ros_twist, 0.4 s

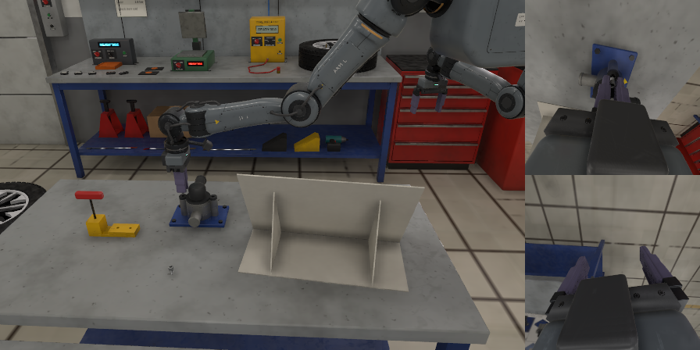R 527 -170 1056, 9 1 -100, 0 -100 -1, 94. L 246 769 970, 0 0 -100, 97 -23 0, 12. Base. Camera -823 692 1554, 87 -14 -47, -17 -99 -2

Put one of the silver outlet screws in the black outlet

right_twist: {linear: {x: 0.000, y: 0.000, z: 0.000}, angular: {x: 0.00, y: 0.00, z: 0.00}}
right_gripper: {position: 0.094}
left_twist: {linear: {x: 0.001, y: -0.001, z: -0.026}, angular: {x: 0.00, y: 0.00, z: 0.00}}
left_gripper: {position: 0.000}
cmd_vel: {linear: {x: 0.000, y: 0.000}, angular: {z: 0.000}}
